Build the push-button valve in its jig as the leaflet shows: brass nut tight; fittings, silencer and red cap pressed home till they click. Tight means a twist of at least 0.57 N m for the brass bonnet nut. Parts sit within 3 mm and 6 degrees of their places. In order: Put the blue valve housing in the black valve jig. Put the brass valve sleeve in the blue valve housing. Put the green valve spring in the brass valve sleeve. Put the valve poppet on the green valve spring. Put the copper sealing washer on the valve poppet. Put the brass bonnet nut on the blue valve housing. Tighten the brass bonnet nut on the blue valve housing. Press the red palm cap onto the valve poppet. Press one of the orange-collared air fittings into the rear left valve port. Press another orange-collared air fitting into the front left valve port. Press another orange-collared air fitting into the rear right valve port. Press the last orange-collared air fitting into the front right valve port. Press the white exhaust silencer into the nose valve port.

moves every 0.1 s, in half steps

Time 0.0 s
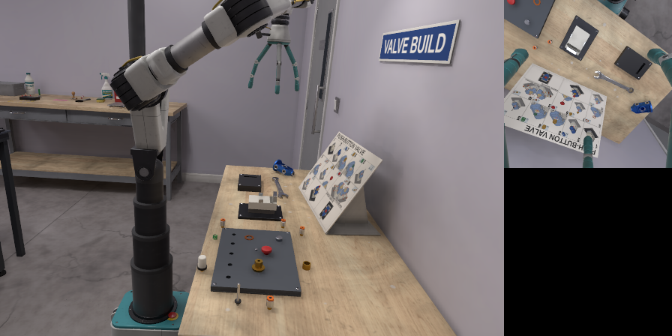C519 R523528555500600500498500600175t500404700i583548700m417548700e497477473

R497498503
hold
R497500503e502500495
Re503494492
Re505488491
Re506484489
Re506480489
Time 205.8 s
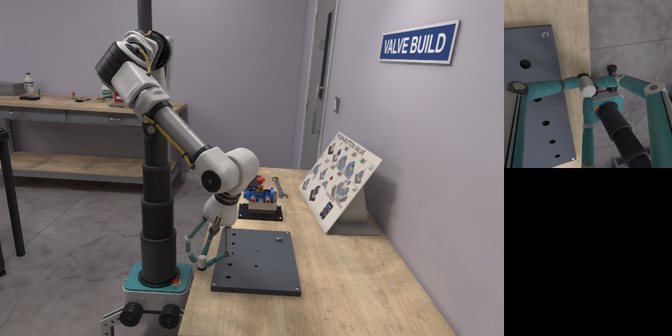C519 R478630446472594520423466554025t500482699i517510699m484509700e427513461

Rt500505500i496497500m505497500
Rt500505500i495498500m505497500
Rt500503499i496498498m505497498
Rt500506497i491495496m510494495
Rt500509496i487492495m514492494
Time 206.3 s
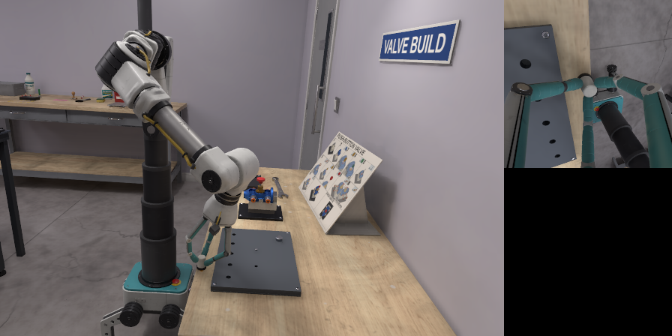C519 R478630446472594520423466554018t500485699i514508699m487507700e427513461

Ri487493496m513493495
hold
hold
hold
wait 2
Re503512503
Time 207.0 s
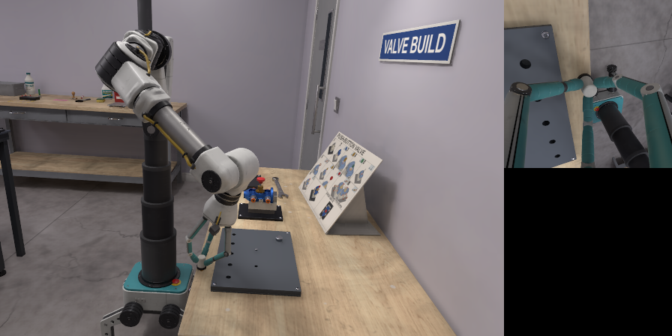C519 R478630446472594520423466554017t500486699i514507699m487507699e427513461

hold
Re499520503
hold
Re499522503
hold
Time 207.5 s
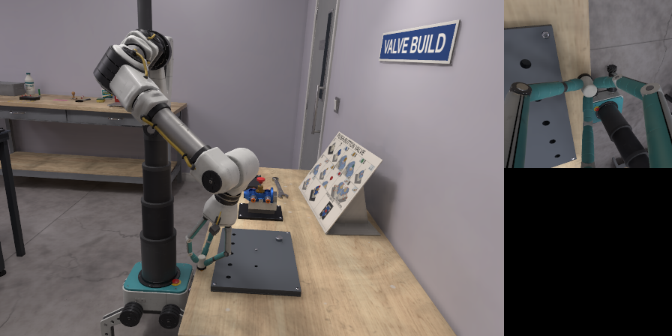C519 R478630446472594520423466554017t500486699i514507699m487507699e426515461

Re497524503
hold
Re497526503
R497488503
R498472505499498498500
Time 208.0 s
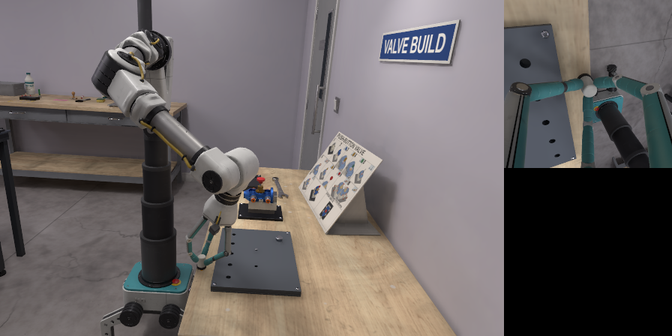C519 R478630446472594520423466554017t500486699i514507699m487507699e424518461

R496460515499498492500i487494495
R495458537500494480500
R492464571500490465500
R491476609500484445500e423372494
R488484636498482431500e421354504
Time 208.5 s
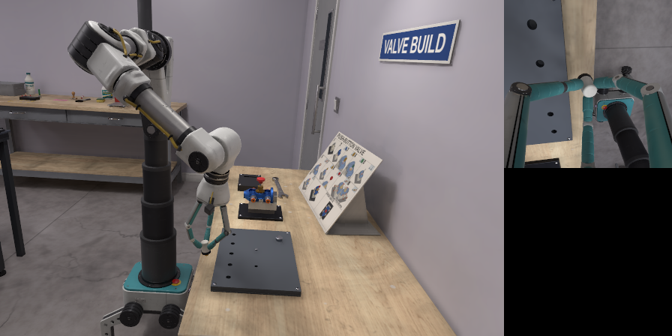C519 R478624457492598517413484548017t500486699i514507699m487507699e414503459

R483488656496480421500e425366513
R482490663492480416500
R483494665488480413500
R485496660485480415500e478482505
R487496645483484422500e509516496
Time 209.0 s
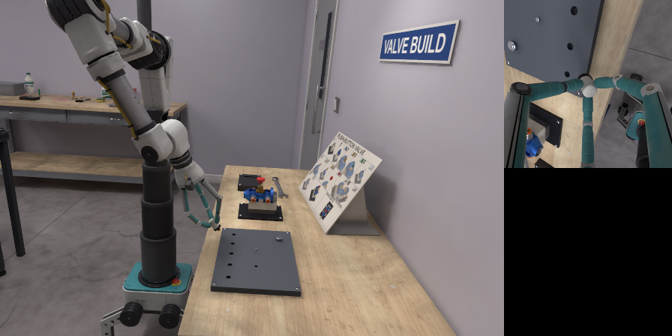C519 R479623488545588512414539532017t500486699i514507699m487507699e403482462

R491496635483486431500e517554488
R496496641481488432500e523604483
R498496645474488426500
R493502654470492426500m513495495
R493502658468494427500
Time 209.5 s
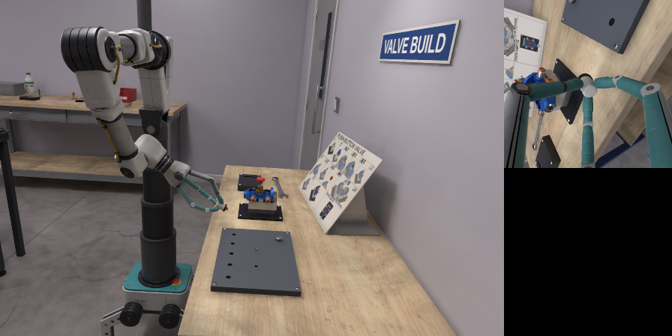C519 R481622517581558506442580515017t500486699i514508699m487507699e409504459

R499502651469498435500
R510504638472500442500
R526508609479502457500
R539510570486502473500
R539508535494502485500
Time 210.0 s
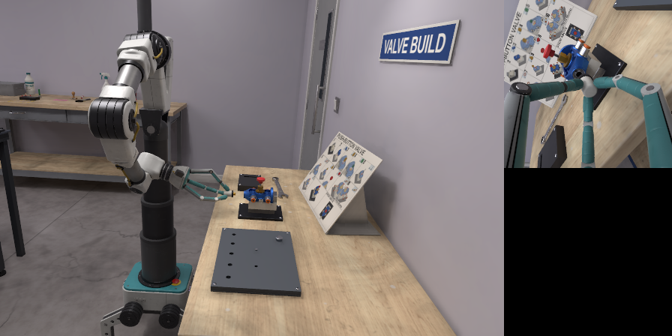C519 R486622539596529499471596501017t500486699i514508699m488508699e416545469

hold
R511502504499500498500
hold
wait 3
R501498502
R502500504
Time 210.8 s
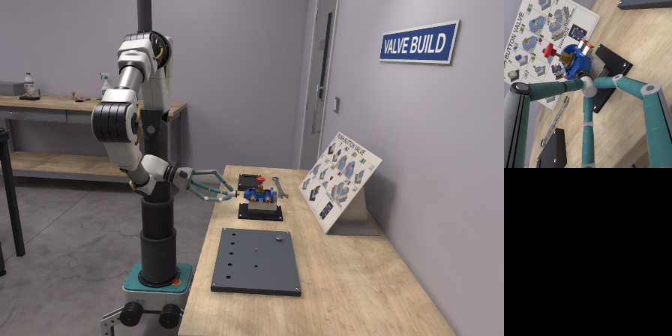C519 R489622540596527499473596500017t500486699i514508699m488508699e417548471

hold
R501500502t500507498i486495495m512493496
hold
hold
R501496502
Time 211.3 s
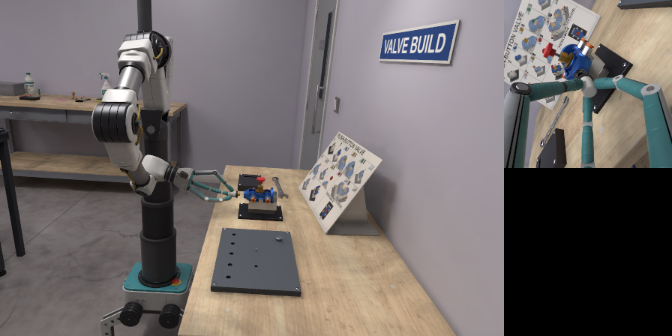C519 R489622540596527499473596500017t500486699i513508699m487507700e417548471

R504494505499500503500i488493495m514495495
R507494506501502506500
R510494507501502506500
R511494506501502506500
R512494503
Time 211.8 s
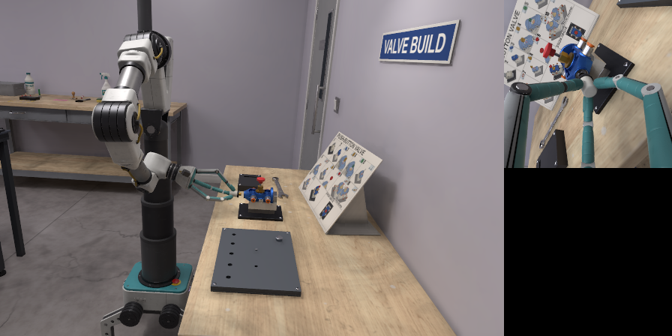C519 R490622540595531498469595501017t500486699i514508699m487508699e417548470

R514496503
R514496503
R513498501
R513498501
R513498501
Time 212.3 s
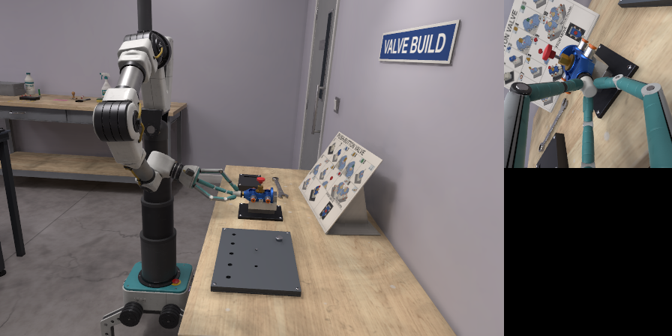C519 R493622540595532498468595501017t500486699i514508699m487508699e418547470

R514498503
R512498503
hold
hold
hold
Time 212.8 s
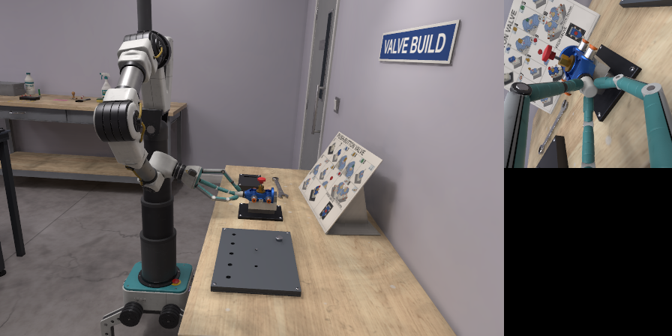C519 R495622540595532498468595501017t500486699i514508699m488508699e419547470

R495498502
R488498503t500505499i490495497m509495497
R488498503t500502500i496498499m503498499
Rt500499500i500501500m500501500
Ri501501500m499501500
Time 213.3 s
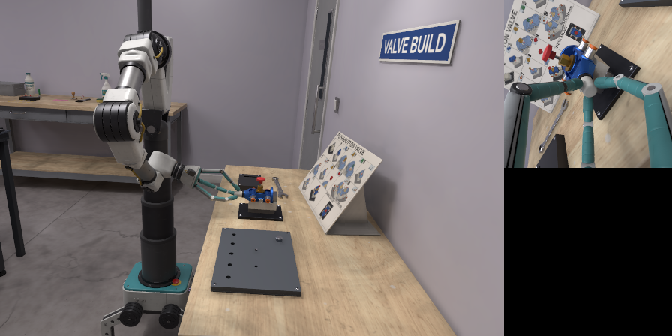C519 R494622540595531498469595501020t500485699i515509699m486508700e418547470

Rt500498500i502501500m499501500
Rt500498500i502501500m498501500
Rt500495500i504502500m496503500
Rt500495500i502502500m496502500
hold
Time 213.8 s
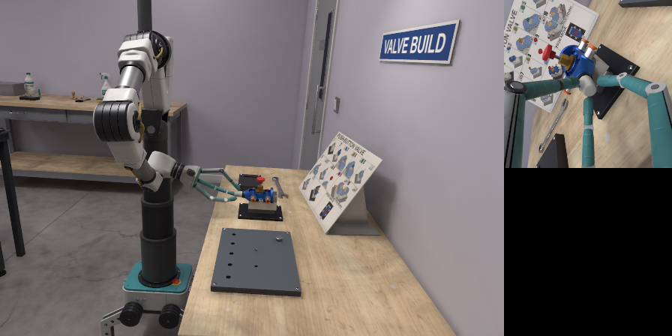C519 R494622540595532498468595501030t500479699i519511699m482511700e418547470

Rt500498500m498500500
Ri501500500
hold
R496496502
R481492502
R464488503t500497500i503502500m497502499e495486493
R449474503t500491500i507504500m493505499
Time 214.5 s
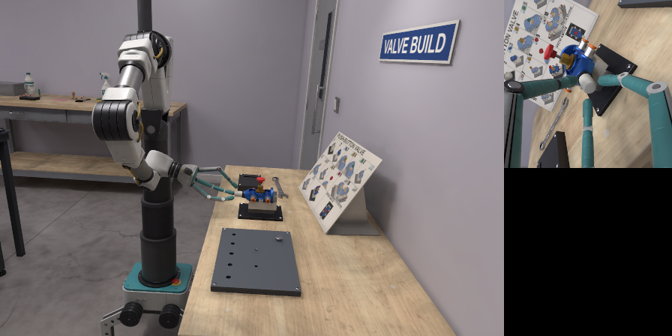C519 R491621540595532498468595501036t500476699i521512699m479512699e418547470

R444458503t500487500i511507500m489507500
R447428504i509505500
R454402505
R460386504m498501500
R467388504
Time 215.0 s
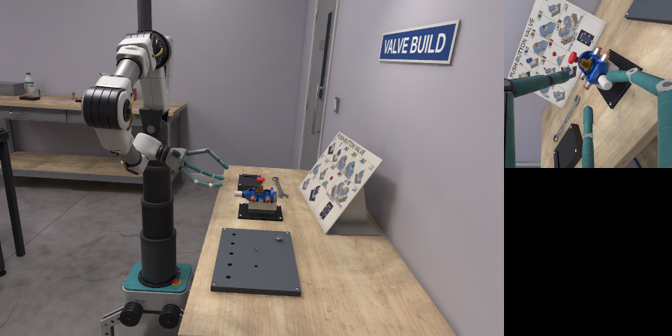C519 R481604541595532498468595501060t500464699i531518699m469518699e414538466

R473406503
R480430504
R489458505
R495478504
R499490503
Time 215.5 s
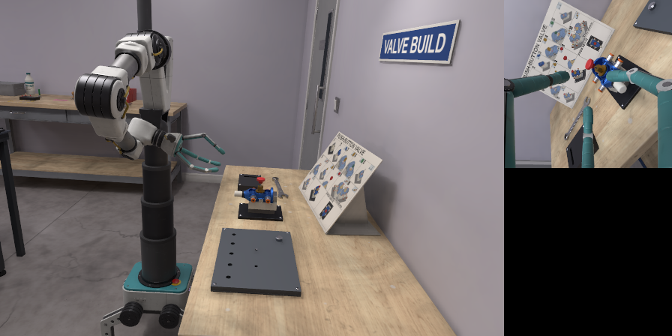C519 R478593541595532498468595501060t500464699i531518699m469518699e412531463

hold
hold
hold
hold
hold
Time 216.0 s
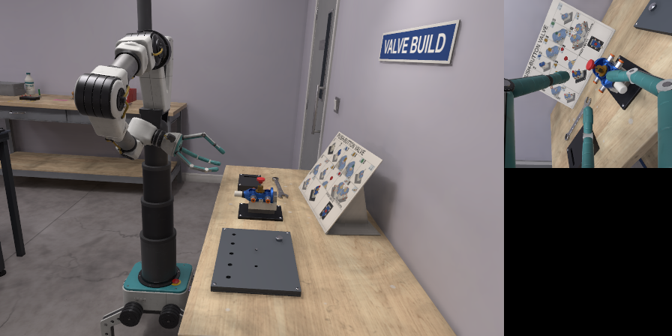C519 R478593541595532498468595501060t500464699i531518699m469518699e412531463

hold
hold
hold
hold
hold
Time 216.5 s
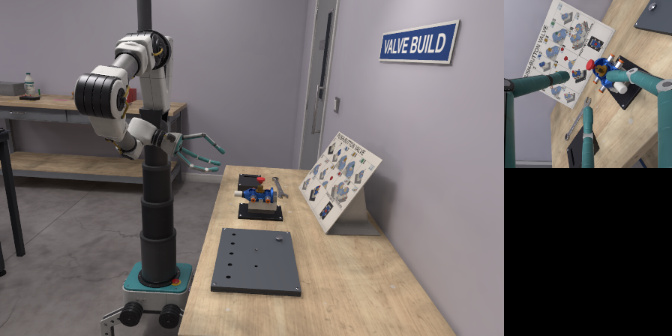C519 R478593541595531498469595501060t500464699i531518699m469518699e412531463

done
